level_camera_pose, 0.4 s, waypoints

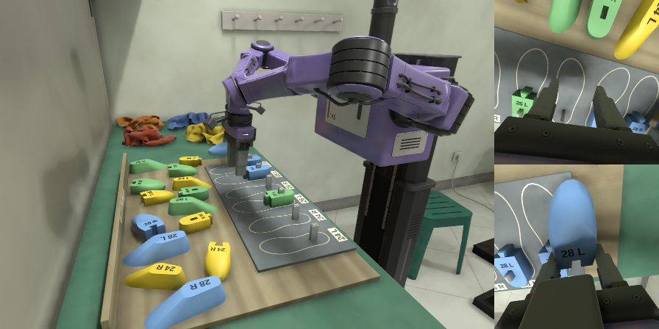R -37 351 998, 0 100 0, -36 0 93, 54. L -28 330 775, -6 100 -3, -40 0 92, 54. Base. Camera 1249, 0 38 92, 100 -1 0
R491588499500600500464500593054 L493582444494600497460500592054 B500500500

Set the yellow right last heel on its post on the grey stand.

R499588471500600500468500595044 L476590413487599493452500588054
